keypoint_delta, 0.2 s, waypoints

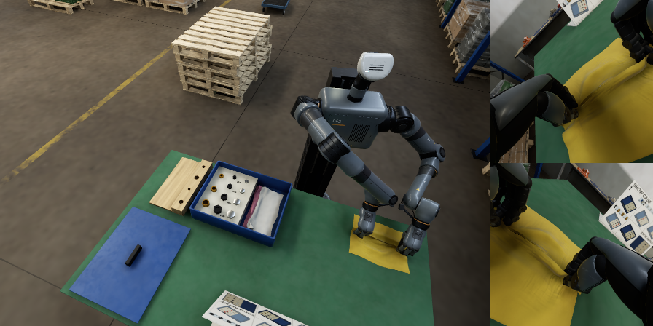R 577 1127 553, -1 100 -1, -35 -2 -94, 0, tips 16 33 124, 24 48 124, 6 49 124, -13 47 121. L 733 1128 487, 0 100 -1, 43 1 90, 0, tips 17 -41 123, 24 -57 124, 6 -53 125, -13 -50 121. Base. Camera 1985, 2 76 65, 100 -3 0

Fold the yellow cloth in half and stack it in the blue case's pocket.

R500495499502501506499501497t501511497i500495498m500499499r499500500 L500496498501500504501500504t500492497i500502499m500504498r500500500 B500500500
